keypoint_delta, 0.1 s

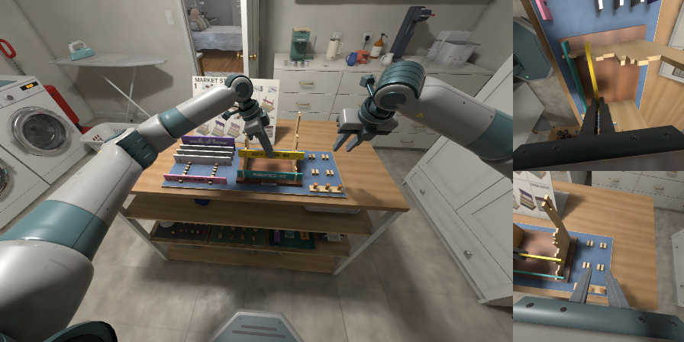R 287 365 475, 4 90 43, 100 0 -8, 32. L 54 432 524, 41 91 -4, 8 0 100, 5. Base. Head 4 45. Camera 1391, 0 71 71, 100 0 0

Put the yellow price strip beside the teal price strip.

R500500500 L500507500499500495500500505 B500500500
